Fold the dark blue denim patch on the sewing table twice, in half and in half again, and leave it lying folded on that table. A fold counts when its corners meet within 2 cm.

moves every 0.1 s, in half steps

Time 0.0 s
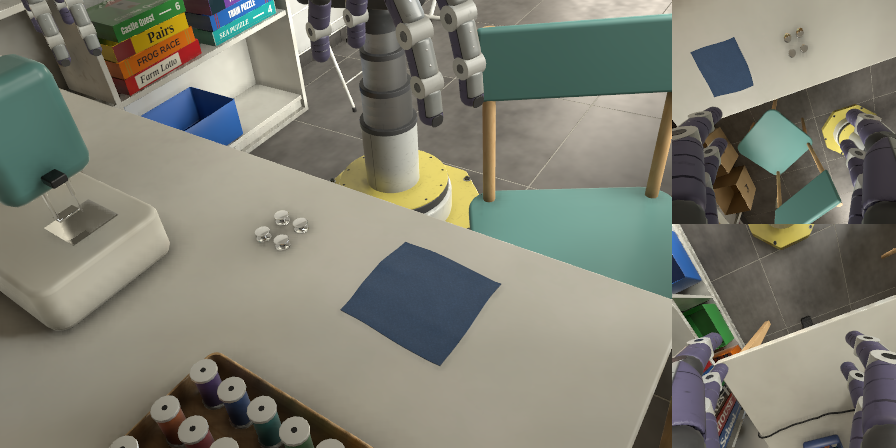C539 R350593538500600500554500416202t529383735i529616735m471616735r471384735e310527648 L506577425500600500446500584201t529617735i529383735m471383735r471617735e604512487

Lt500499500i500501500m500501500r500499500
L500500498500496500500t500488500i500512500m500512500r500488500
L499502494500492500500
L498504490500486500500t500490500i500511500m500511500r500489500
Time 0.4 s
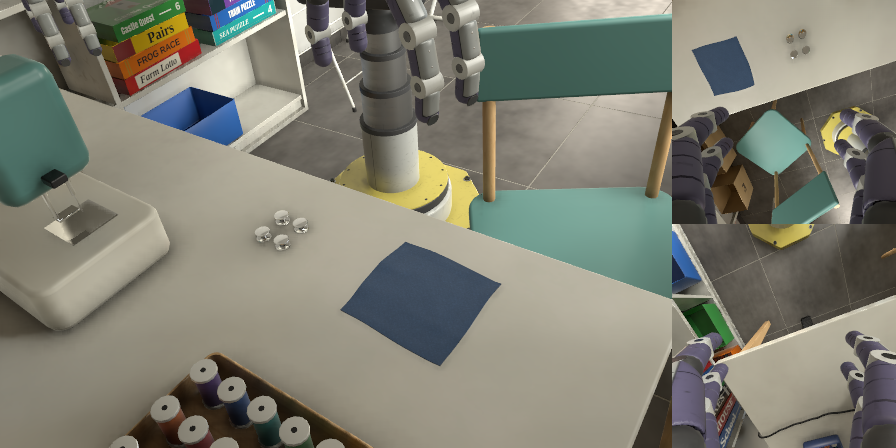C539 R350592538500600500554500416202t529383735i529616735m471616735r471384735e310527648 L506577424500600500443500582184t529605735i529395735m471395735r471605735e604512487

L497506486500480500500t500494500i500511500m500511500r500489500
L496508482500472500500t500495500i500511500m500511500r500489500
L494510479500466500500t500495500i500511500m500511500r500489500
L493510475500464500500t500493500i500511500m500511500r500489500
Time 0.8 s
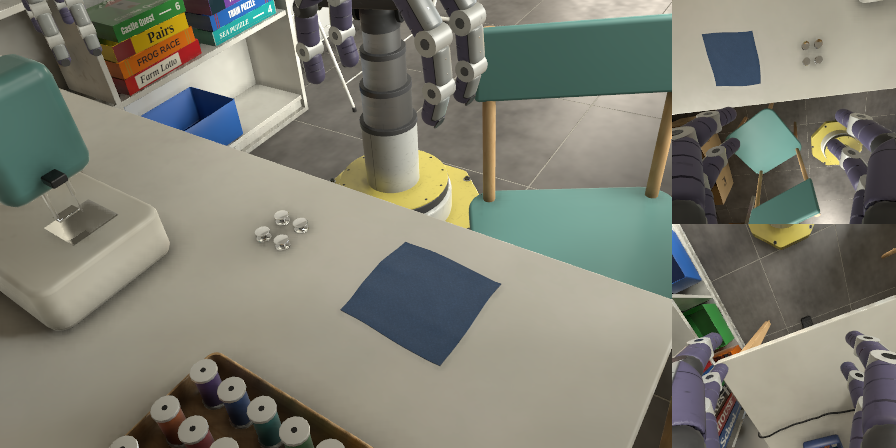C539 R350593538500600500554500416202t529383735i529616735m471616735r471384735e310527648 L505579420500600501426499568163t529597735i529409735m471409735r471591735e601513487

L493510475498464500500t500492500i500511500m500511500r500489500
L494510473498462500500t500492500i500511500m500511500r500489500e480494500
L495512475498462500500t500491500i500511500m500511500r500489500
L493510475498464500500t500491500i500511500m500511500r500489500
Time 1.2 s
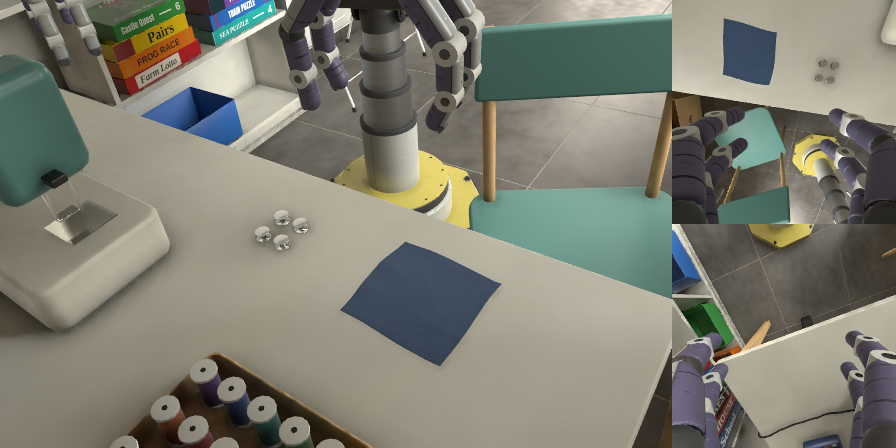C539 R350593538500600500554500416202t529383735i529616735m471616735r471384735e310527648 L504581415500600501411499545137t529586735i529423735m471423735r471577735e596513486

L493512477498464500500t500491500i500511500m500511500r500489500
L495510475498464500500t500491500i500512500m500512500r500488500
L493510475500464500500t500490500i500512500m500512500r500488500
L493508475498464498500t500490500i500512500m500512500r500488500
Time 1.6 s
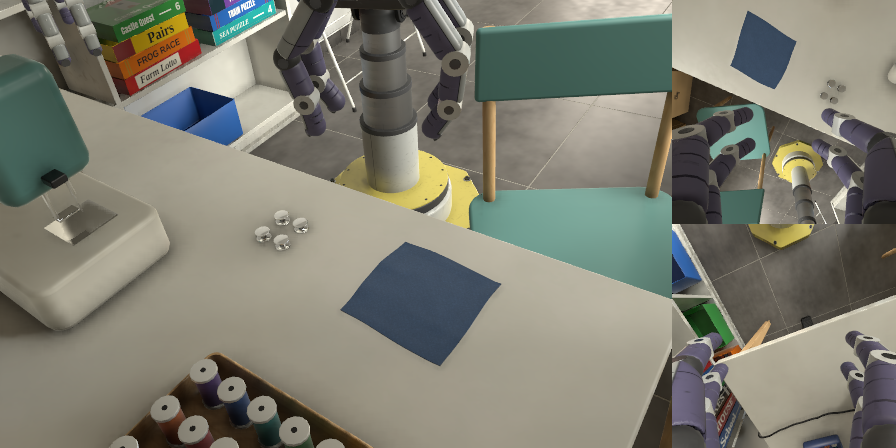C539 R350592538500600500554500416202t529383735i529616735m471616735r471384735e310527648 L502583409500600501402499519110t529573735i529438735m471438735r471562735e592514485

L493510475498462498500t500491500i500512500m500512500r500488500
L495512475498464500500t500489500i500512500m500512500r500488500
L495512475498464500500t500489500i500512500m500512500r500488500
L495512475498464500500t500488500i500513500m500513500r500488500e478498501
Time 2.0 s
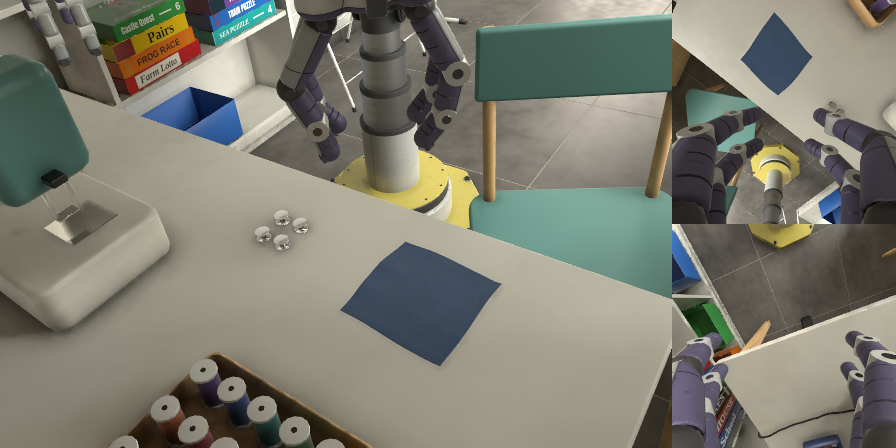C539 R350592538500600500554500416202t529383735i529616735m471616735r471384735e310527648 L501586405500600501400500495084t529561735i529451735m471451735r471549735e587515484

L493508475498464500500t500488500i500506500m500506500r500494500
L493508475498462500500t500487500i500505500m500505500r500495500
L495510475498464498500t500487500r500497500
L495512475498464498500t500496498i500509498m500509498r500491498
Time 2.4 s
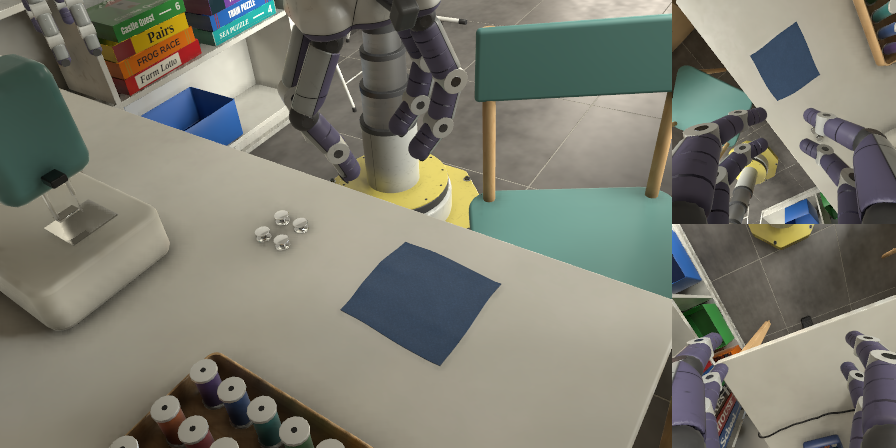C539 R350593538500600500554500416202t529383735i529616735m471616735r471384735e310527648 L500588399500600500406500465057t529543735i529459735m471459735r471541735e581516484

L493510475498464500500t500488496i500521494m500521494r500479494
L493510475498462500500t500498500i500499500m500499500r500501500
L493510475500462500500
L493510477500464500500
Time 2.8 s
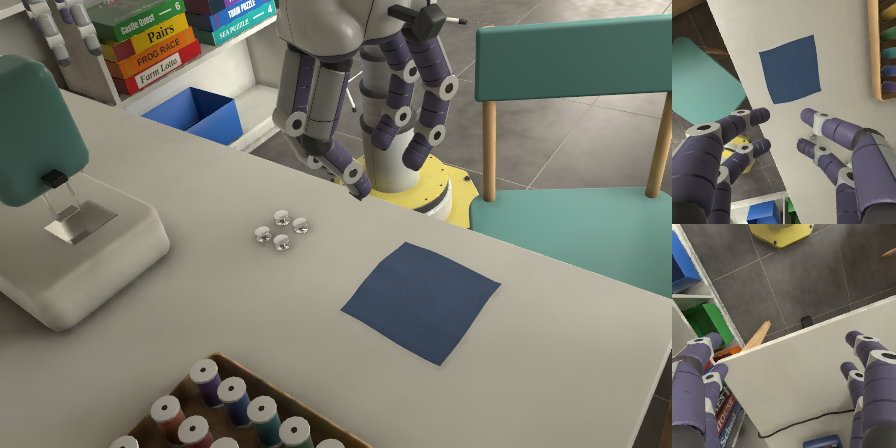C539 R350593538500600500554500416202t529383735i529616735m471616735r471384735e310527648 L498590394500600501420500440052t529540734i529462734m471462734r471538734e574519483

L495512475498464498500
L495512476498466498500
L492508481498472500500
L495506485498478500500
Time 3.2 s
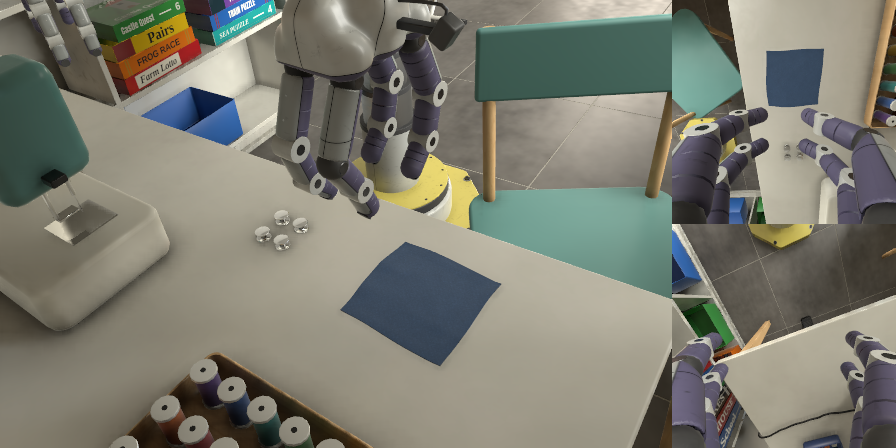C539 R350593538500600500554500416202t529383735i529616735m471616735r471384735e310527648 L497592390500600501434500424054t529540734i529460734m471460734r471540734e568522482

L498504488498484498500
L497502495498490498500
L499500496
hold
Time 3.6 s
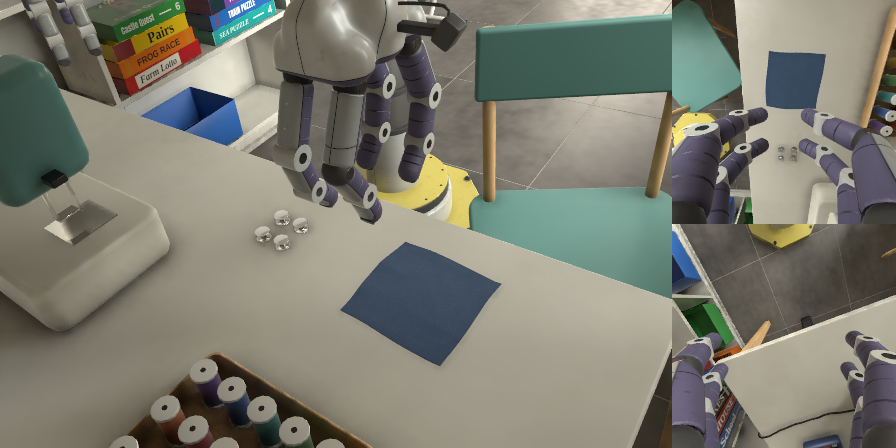C539 R350592538500600500554500416202t529383735i529616735m471616735r471384735e310527648 L497592388500600500441500419054t529540734i529460734m471460734r471540734e566523482

hold
hold
L503508493500502500500
L506520480
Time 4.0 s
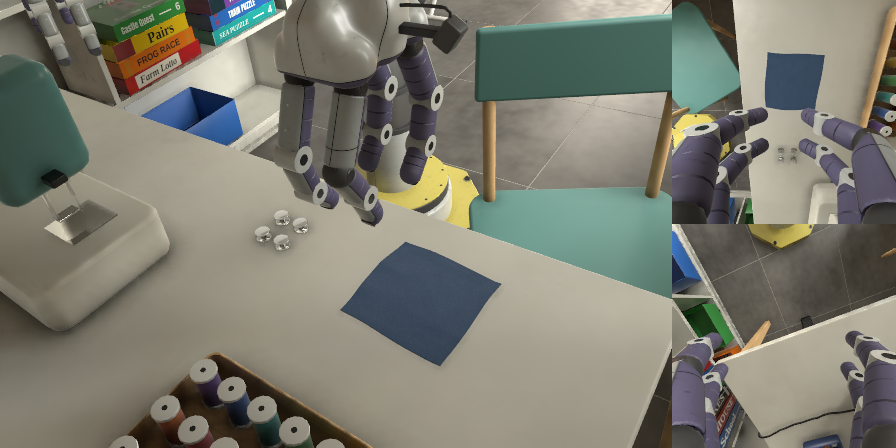C539 R350592539500600500554500416202t529383735i529616735m471616735r471384735e310527648 L497593387500600500440500420054t529540734i529460734m471460734r471540734e566524482

L513538465500504502500
L518554449500506500500
L520560441500508500500
L513568442500510498500
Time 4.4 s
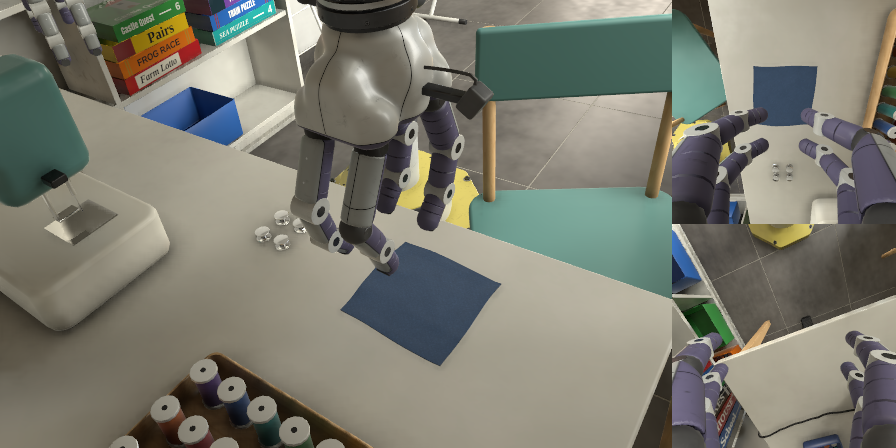C539 R350593538500600500554500416202t529383735i529616735m471616735r471384735e310527648 L501604376499600501437500423054t529540734i529460734m471460734r471540734e558535479

L513558454
L509530474
hold
L499494496498500498500
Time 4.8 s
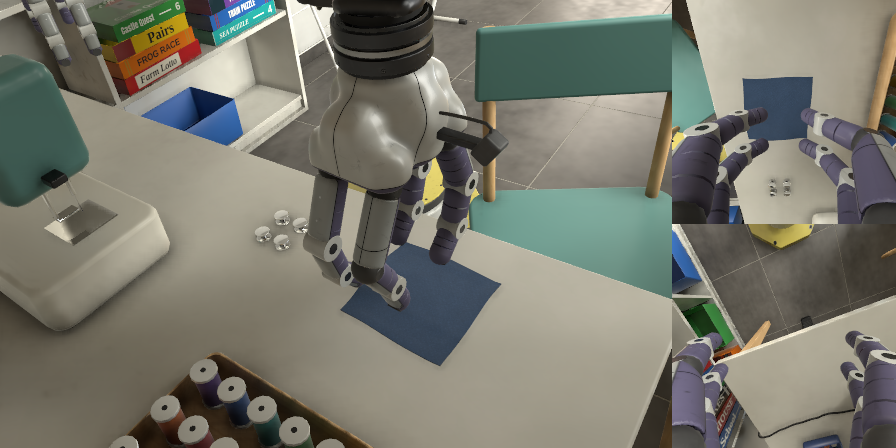C539 R350592538500600500554500416202t529383735i529616735m471616735r471384735e310527648 L503609372499600501435500424054t529540734i529460734m471460734r471540734e545548479

hold
L500502498
hold
L500498500
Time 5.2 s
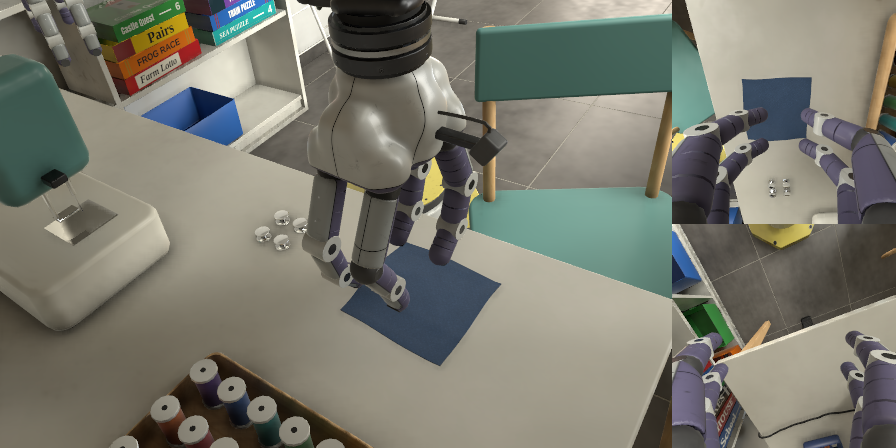C539 R350593538500600500554500416202t529383735i529616735m471616735r471384735e310527648 L503609372499600500435500424054t529540734i529460734m471460734r471540734e544549479

hold
L500504500
hold
L500506500
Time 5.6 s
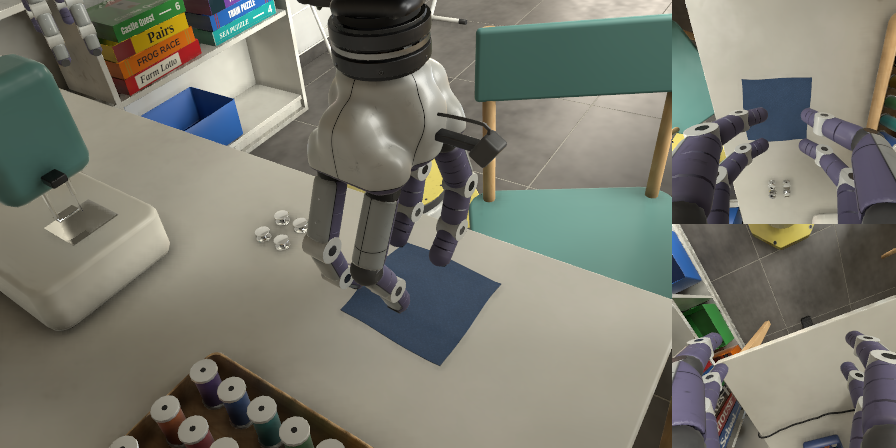C539 R350593538500600500554500416202t529383735i529616735m471616735r471384735e310527648 L503610372499600501435500424054t529540734i529460734m471460734r471540734e544549479

hold
hold
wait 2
L500502500
L500504500
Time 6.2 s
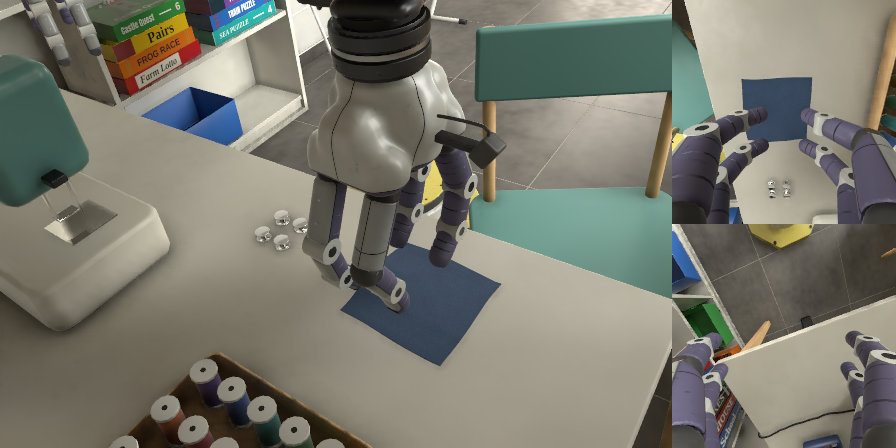C539 R350593538500600500554500416202t529383735i529616735m471616735r471384735e310527648 L503610372499600501435500424054t529540734i529460734m471460734r471540734e544549479

L500504500
L500502500
hold
hold
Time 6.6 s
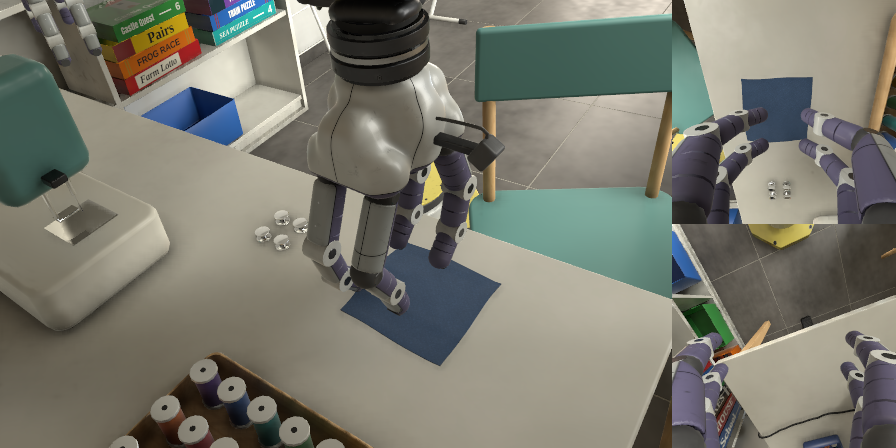C539 R350592538500600500554500416202t529383735i529616735m471616735r471384735e310527648 L503611372500600500435500424054t529540734i529460734m471460734r471540734e547547479

L500502498500500500500
hold
hold
hold
L500500500
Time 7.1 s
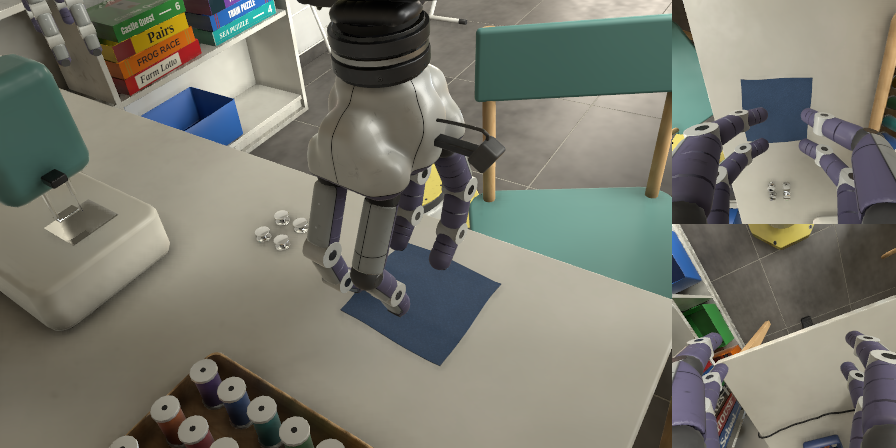C539 R350592538500600500554500416202t529383735i529616735m471616735r471384735e310527648 L503611372500600500435500424054t529540734i529460734m471460734r471540734e546548479

L500502500
L500504500
L500504500
hold
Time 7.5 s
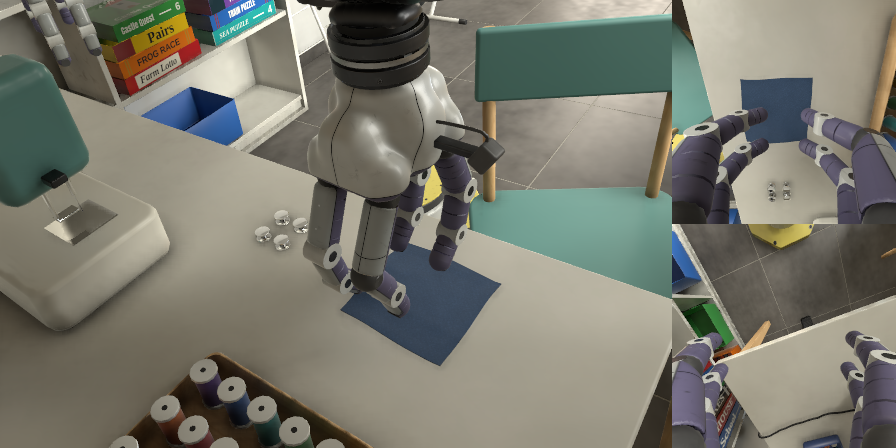C539 R350593538500600500554500416202t529383735i529616735m471616735r471384735e310527648 L503612372500600500435500424054t529540734i529460734m471460734r471540734e547548479

hold
hold
hold
L500502500
L500504500
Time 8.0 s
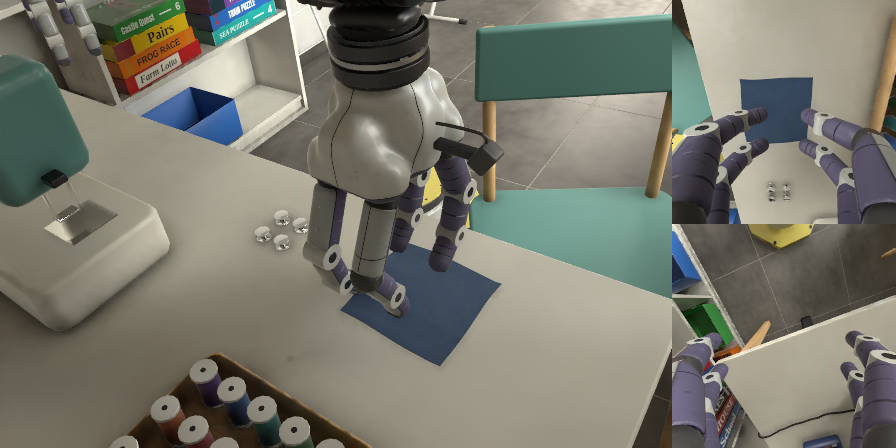C539 R350593538500600500554500416202t529383735i529616735m471616735r471384735e310527648 L503612372500600500435500424054t529540734i529460734m471460734r471540734e548547479

L500504500
L500504500
hold
hold
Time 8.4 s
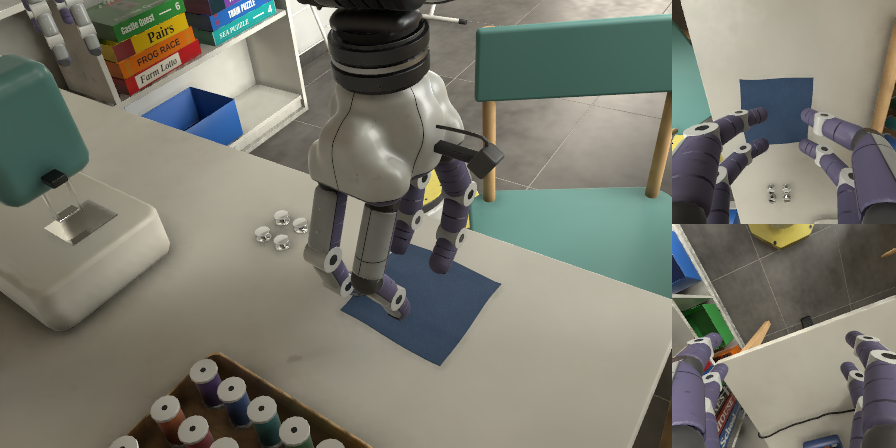C539 R350593538500600500554500416202t529383735i529616735m471616735r471384735e310527648 L503613372500600500435500424054t529540734i529460734m471460734r471540734e549547478

L500500500
hold
hold
L502500502
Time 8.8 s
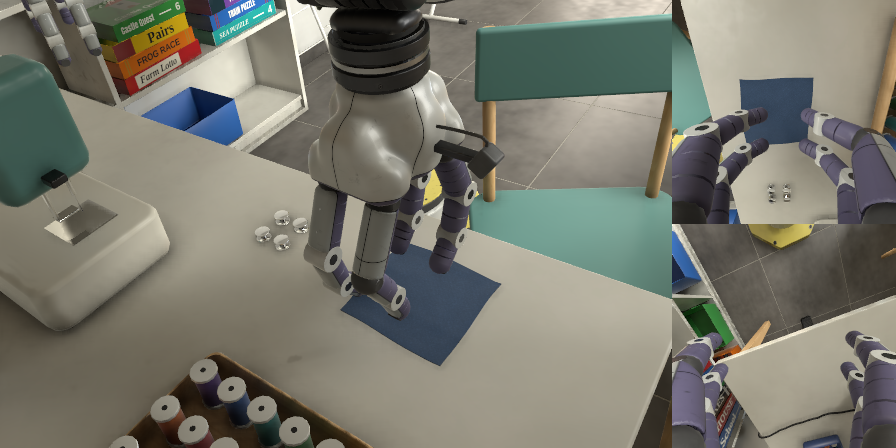C539 R350593538500600500554500416202t529383735i529616735m471616735r471384735e310527648 L503613372500600500435500424054t529540734i529460734m471460734r471540734e549547478

L511502512500498500500
L521502522
L534502538498496502500
L543502548498496502500
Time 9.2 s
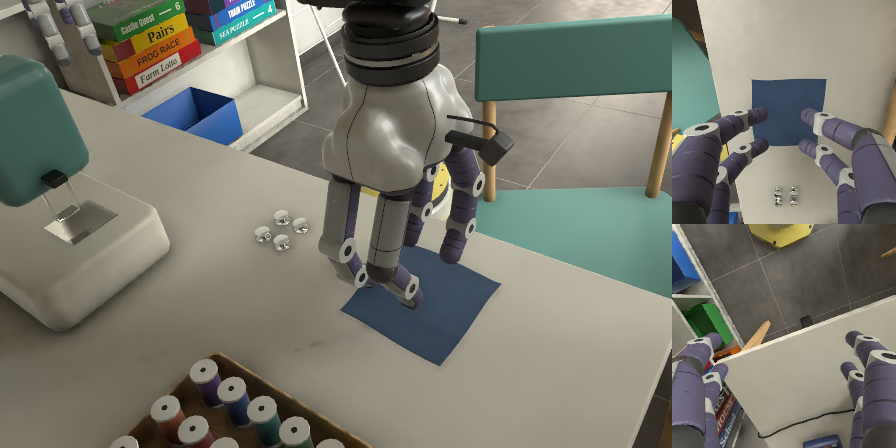C539 R350593538500600500554500416202t529383735i529616735m471616735r471384735e310527648 L508614377502600499437500422054t529540734i529460734m471460734r471540734e566537477

L548502555501494504500
L546500554
L538502543503496504500
L528502529
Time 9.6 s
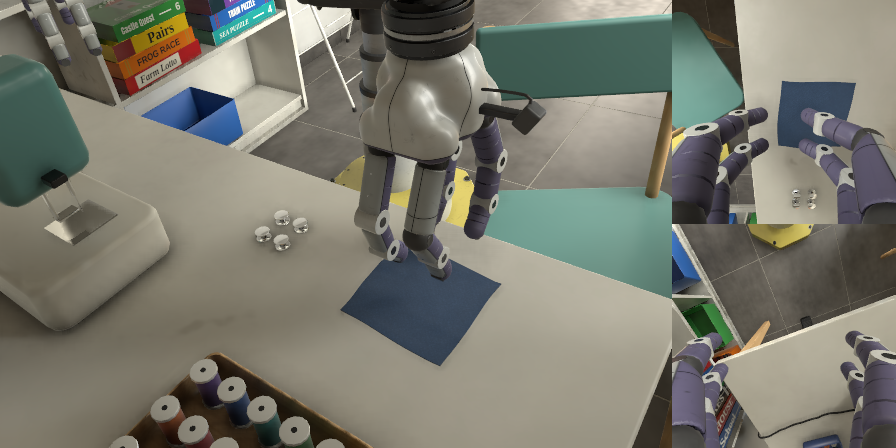C539 R350592538500600500554500416202t529383735i529616735m471616735r471384735e310527648 L516615387500600498439499421054t529540734i529460734m471460734r471540734e590528479

L515502515
L505500505
hold
hold
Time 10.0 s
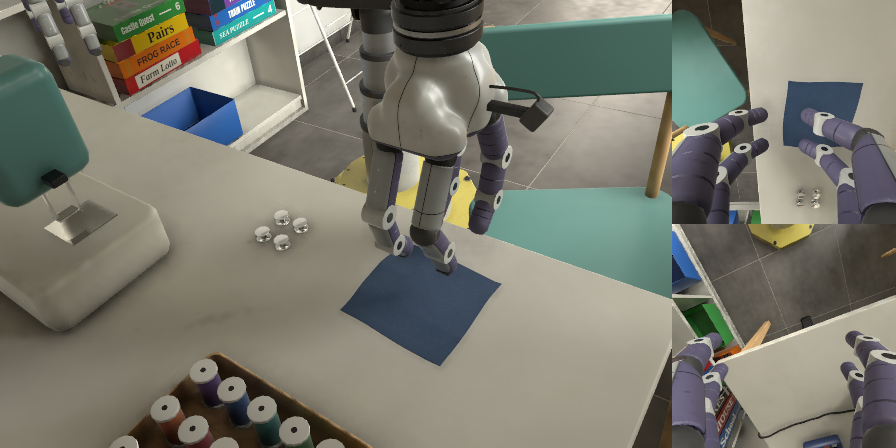C539 R350593538500600500554500416202t529383735i529616735m471616735r471384735e310527648 L517615388500600499439499421054t529540734i529460734m471460734r471540734e593527479

L499500496
L493502485
L484506471502502500500
L472510453502506500500
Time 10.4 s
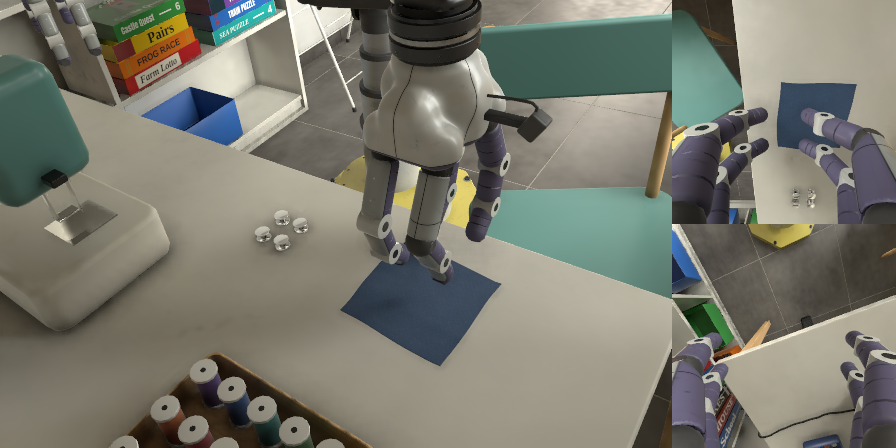C539 R350592538500600500554500416202t529383735i529616735m471616735r471384735e310527648 L515615384499600501439500421054t529540734i529460734m471460734r471540734e589530478

L466512444500506500500
L466510444500506498500
L469512451498506498500
L476518464
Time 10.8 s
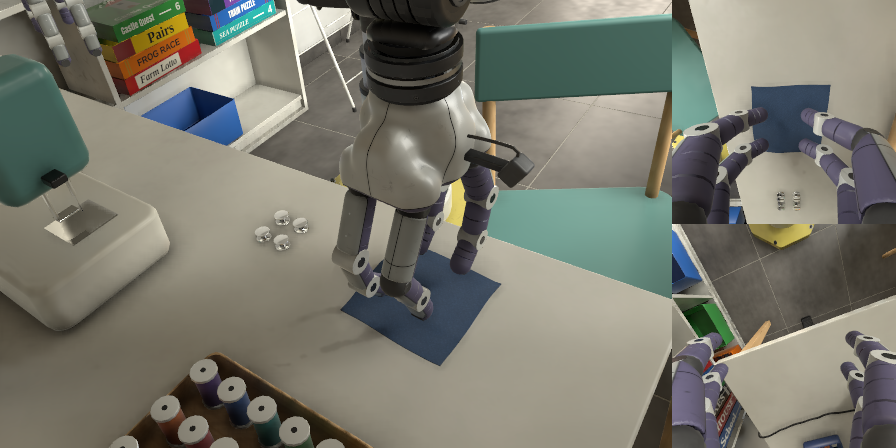C539 R350593538500600500554500416202t529383735i529616735m471616735r471384735e310527648 L508617374498600503435501424054t529540734i529460734m471460734r471540734e567541475

L482524473
L488524482
L492522489497500496500
hold
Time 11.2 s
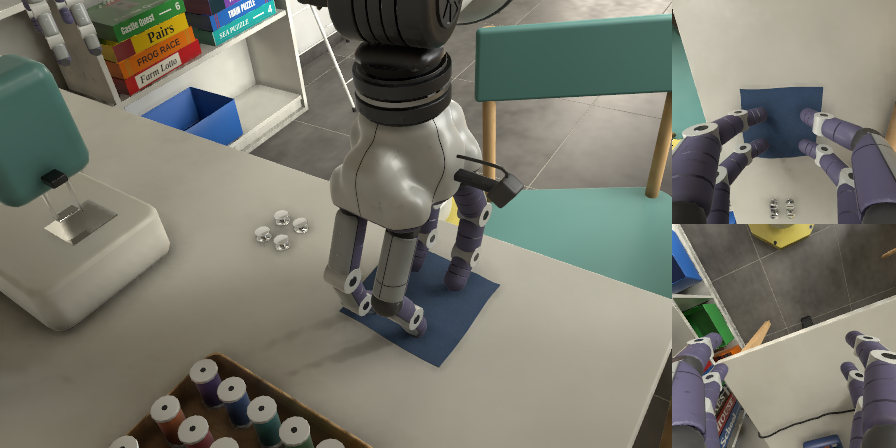C539 R350592539500600500554500416202t529383735i529616735m471616735r471384735e310527647 L507620371500600501435501424053t529539734i529459734m471460734r471539734e557548476

L499512496
L500508498t500502501
L500506498r500502501
Lt500503501i500500501
L500504500
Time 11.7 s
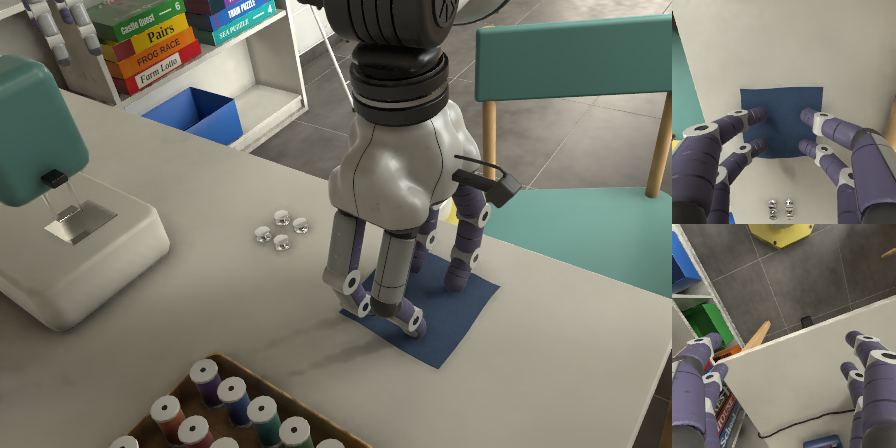C539 R350593539500600500554500416202t529383735i529616735m471616735r471384735e310527648 L507620370500600501435501424054t529539734i529460734m471460734r471539734e556548476

Lr500502501
hold
hold
L500506502
L508504509
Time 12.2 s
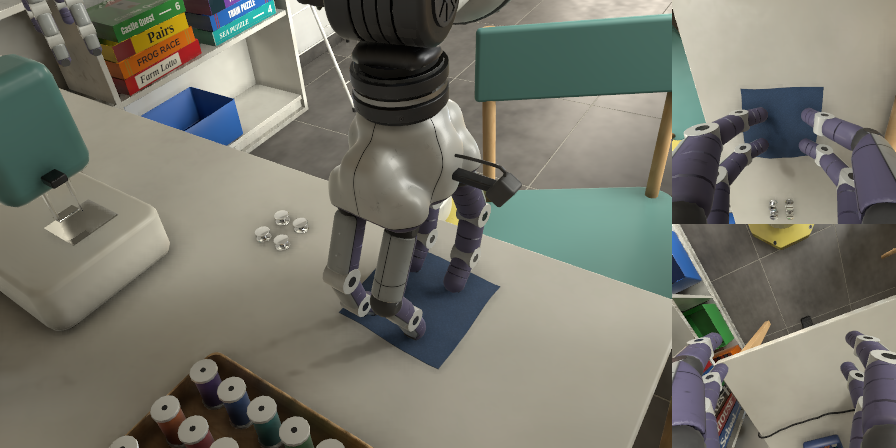C539 R350593538500600500554500416202t529383735i529616735m471616735r471384735e310527648 L507620371500600501435501424055t529541735i529460735m471460734r471540735e557547476

L517504521500498500500
L530504535
L540504545500496502500i500499500
L542504546502496502500t500499500
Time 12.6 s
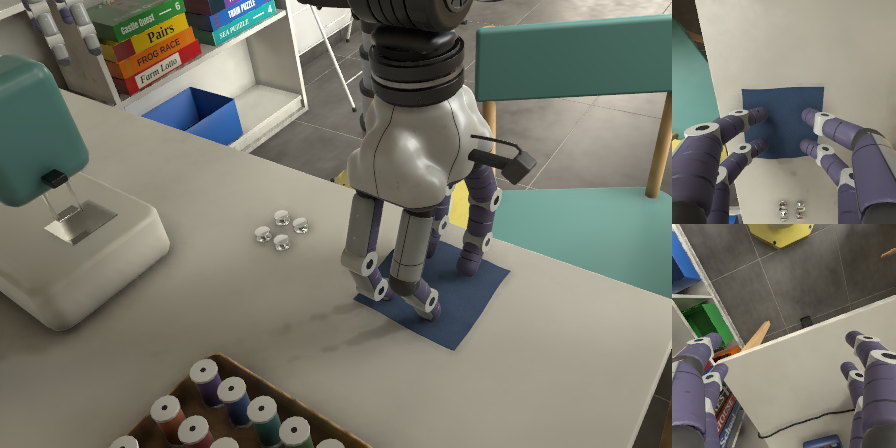C539 R350593538500600500554500416202t529383735i529616735m471616735r471384735e310527648 L512620378500600499437499422055t529542735i529460735m471460734r471542735e576538475

L543502550502496502500r500499500
L541502549504496501500
L543502548504496501500r500498500
L532502536
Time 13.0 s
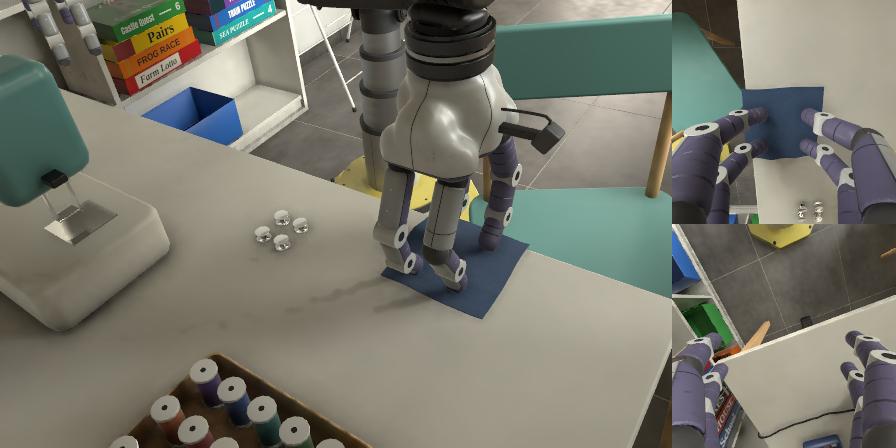C539 R350592538500600500554500416202t529383735i529616735m471616735r471384735e310527648 L521620387500600499439499421055t529541735i529460735m471461734r471541735e595531478

L524502526r500498500
L513502514504498499500m500499501
L505502505i500499500
L500502502502500500500m500499501
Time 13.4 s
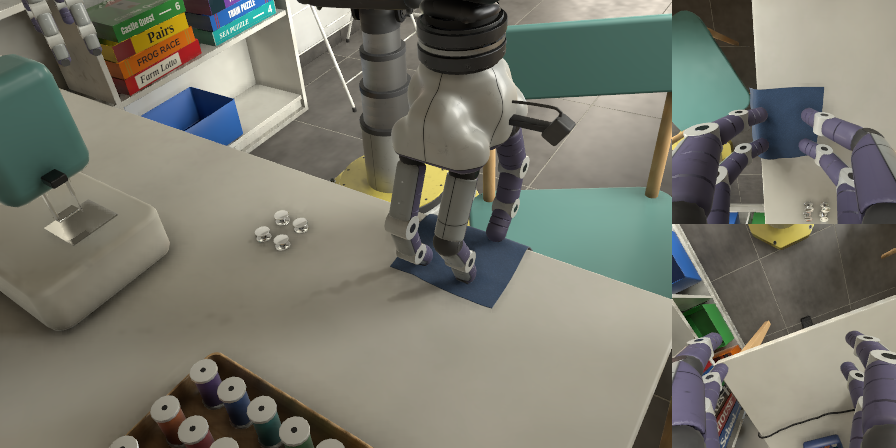C539 R350593538500600500554500416202t529383735i529616735m471616735r471384735e310527648 L523620390500600500440500420055t529541735i529460735m471460735r471540735e600530478

Lm500498500
Lr500501500
hold
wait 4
L503488504495500503500
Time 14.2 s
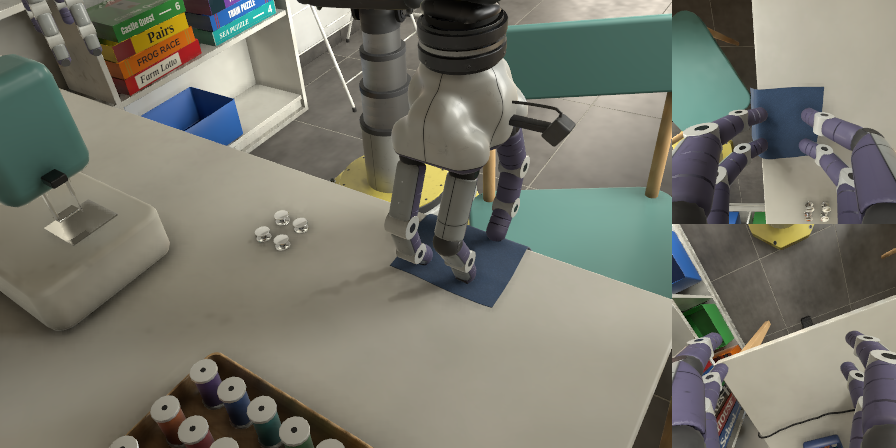C539 R350592538500600500554500416202t529383735i529616735m471616735r471384735e310527648 L523620390500600500440500420055t529541735i529460734m471459735r471540735e600530478

L508474509489500508500
L518466519481500516500m500501500
L524468528474502522500
L532478536470502525500
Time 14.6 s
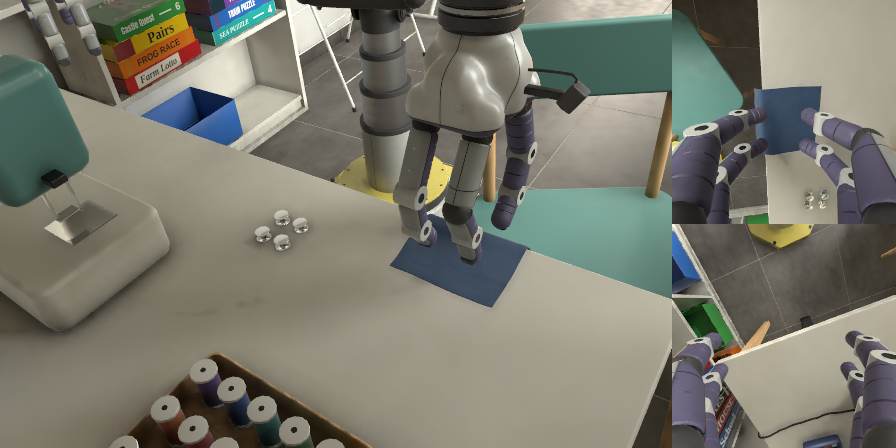C539 R350593538500600500554500416202t529383735i529616735m471616735r471384735e310527648 L525615392491599487440484422055t529541735i529460735m471459735r471541735e619526484

L533486540469500527500
L534502544471500528500
L534516546471502528500e646542562
L534532544471502526500
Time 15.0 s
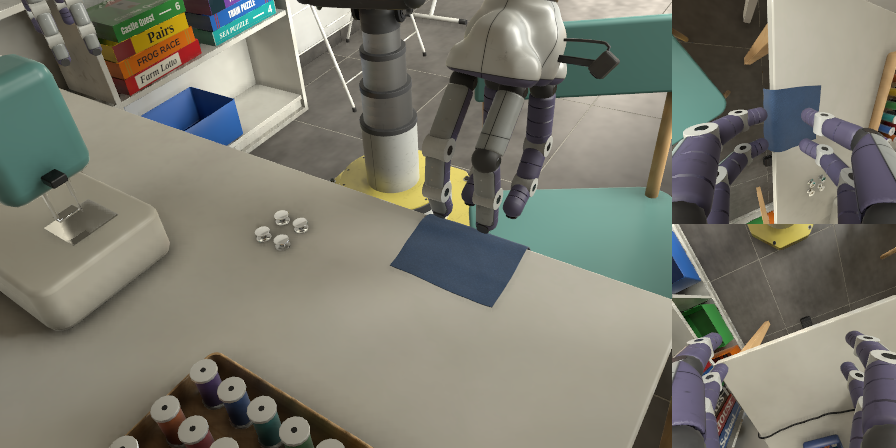C539 R350593538500600499554499416202t529383735i529616735m471616735r471384735e310528648 L531614400475590464445456429055t529540735i529460735m471460735r471541735e650530496

L529538541471502526500
L523550530471502526500e611600551
L511550516473502526500e588614539
L502548502476502523500e561602528
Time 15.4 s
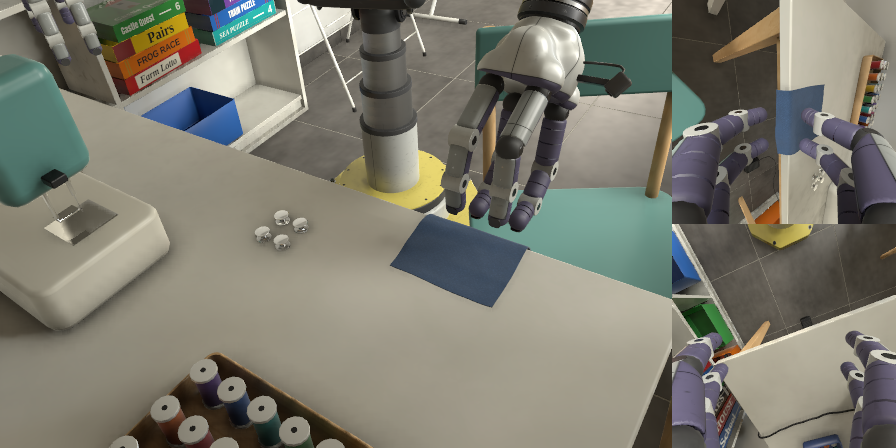C539 R350592538500600500554499416202t529383735i529616735m471616735r471384735e310527648 L535622405460574446455433442055t529540735i529459735m471460735r471541735e672548506

L494540493479502519500e539574519
L483522479488502513500e506530499
L475508470
L475500468
